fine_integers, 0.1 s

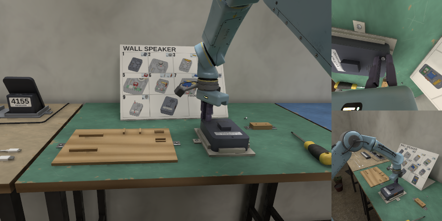R 649 -92 860, 0 -1 -100, 99 15 -1, 13. Base. Camera 79 264 1091, 89 -34 -31, -35 -94 3
64873,-9160,85984,20495,23798,-128,1331,0,0,0

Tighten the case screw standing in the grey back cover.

64699,-8911,85984,13998,28093,-120,1331,-15,6,-4
